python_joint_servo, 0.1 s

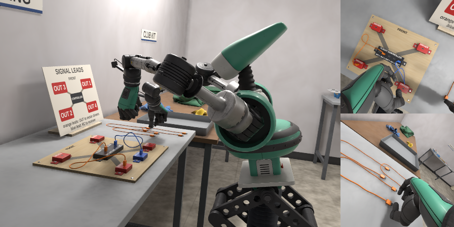R joints 129 34 -115 103 -87 111 -25, 500 -206 42, 0 -2 -100, -8 -100 2, 12, tips 18 28 107, 17 67 107, 6 43 75, -10 40 66, -21 39 60. L joints 141 40 -112 98 123 -80 116, 502 64 152, -23 -68 -69, -38 -59 71, 12, tips 18 -28 106, 18 -66 108, 6 -44 74, -10 -40 66, -22 -39 59. Torso joints 159. Base. Camera 46 1324 419, 24 -95 -19, -96 -26 8
right.servo_j([2.253, 0.602, -2.016, 1.793, -1.521, 1.930, -0.434])
right.gripper.move(0.012)
right.move_thumb(0.018, 0.028, 0.107)
right.move_index(0.017, 0.067, 0.107)
right.move_middle(0.006, 0.043, 0.075)
right.move_ring(-0.010, 0.040, 0.066)
right.move_little(-0.021, 0.039, 0.060)
left.servo_j([2.465, 0.700, -1.950, 1.718, 2.146, -1.395, 2.032])
left.gripper.move(0.012)
left.move_thumb(0.018, -0.028, 0.106)
left.move_index(0.018, -0.066, 0.108)
left.move_middle(0.006, -0.044, 0.074)
left.move_ring(-0.010, -0.040, 0.066)
left.move_little(-0.022, -0.039, 0.059)
torso.move(0.159)
base.move(0.000, 0.000, 0.000)

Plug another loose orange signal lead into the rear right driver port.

right.servo_j([2.255, 0.600, -2.031, 1.806, -1.531, 1.904, -0.428])
right.move_index(0.017, 0.067, 0.108)
right.move_middle(0.006, 0.043, 0.074)
right.move_little(-0.021, 0.040, 0.060)
left.servo_j([2.470, 0.700, -1.947, 1.717, 2.149, -1.399, 2.033])
left.move_thumb(0.017, -0.027, 0.106)
left.move_little(-0.021, -0.040, 0.059)
torso.move(0.157)
